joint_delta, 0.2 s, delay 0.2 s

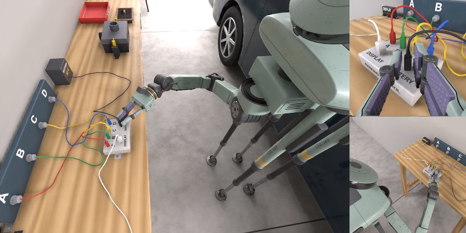R joints 94 62 -78 128 -86 38 -20, 731 -49 943, 75 63 -18, 64 -77 1, 18. Torso joints 586. Base. Camera 602 373 1532, -12 -57 -81, -99 14 4

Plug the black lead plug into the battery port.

R549496525518560536468499 B500500500
